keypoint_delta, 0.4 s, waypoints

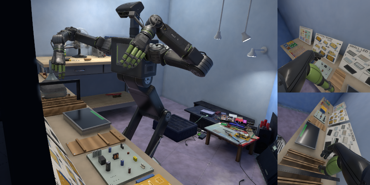R -456 288 1242, -9 99 5, 36 8 -93, 27, tips 15 26 124, 24 68 126, 6 68 125, -10 40 66, -21 39 60. L -54 126 878, -55 84 1, 1 -1 100, 96, tips 15 12 123, 21 -106 124, 4 -106 125, -13 -107 122, -28 -104 102. Base. Camera 513, 1 29 96, 100 -5 0

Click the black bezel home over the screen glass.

R466510525491494514505502533t500501499i500499500m500499500r500500500l501500500 L500500499500500502498500502 B500500500
